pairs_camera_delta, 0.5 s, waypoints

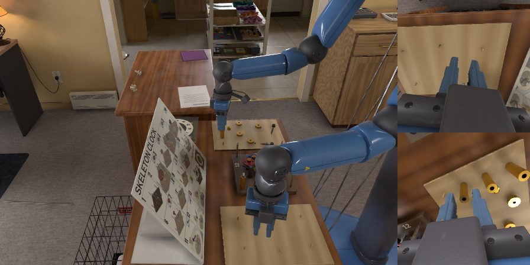R 91 -31 1212, 2 81 58, 22 -57 79, 29. L 162 246 787, 2 81 58, -98 -10 18, 20. Base. Camera 752, -2 -81 -58

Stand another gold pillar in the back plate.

R: position x=+1 y=+17 z=+12 | L: position x=+0 y=+0 z=+0 | base forward=+0 left=+0 turn_left=+0.0
